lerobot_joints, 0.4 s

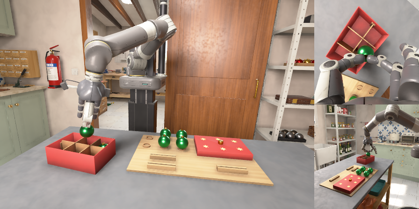R joints -47 63 -65 92 32 69 100, 667 1 135, 4 -22 -97, -85 -53 8, 3, tips 0 -16 158, 30 95 176, 0 10 160, -30 95 177. Torso joints 855. Camera 1202 390 370, -95 -20 -24, -21 98 3
{"j1.pos": -47.2, "j2.pos": 63.3, "j3.pos": -65.5, "j4.pos": 92.2, "j5.pos": 32.3, "j6.pos": 68.7, "j7.pos": 100.5, "grip.pos": 2, "thumb_x.pos": 0.0, "thumb_y.pos": -16.2, "thumb_z.pos": 158.0, "index_x.pos": 30.3, "index_y.pos": 94.9, "index_z.pos": 176.0, "middle_x.pos": 0.0, "middle_y.pos": 10.3, "middle_z.pos": 160.0, "ring_x.pos": -30.3, "ring_y.pos": 94.7, "ring_z.pos": 176.6, "t1.pos": 855.2}

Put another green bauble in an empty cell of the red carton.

{"j1.pos": -47.1, "j2.pos": 64.1, "j3.pos": -64.8, "j4.pos": 92.3, "j5.pos": 33.5, "j6.pos": 67.5, "j7.pos": 100.7, "grip.pos": 0, "thumb_x.pos": 0.0, "thumb_y.pos": -12.0, "thumb_z.pos": 155.6, "index_x.pos": 30.3, "index_y.pos": 94.8, "index_z.pos": 176.1, "middle_x.pos": 0.0, "middle_y.pos": 3.9, "middle_z.pos": 156.7, "ring_x.pos": -30.3, "ring_y.pos": 94.7, "ring_z.pos": 176.7, "t1.pos": 855.1}
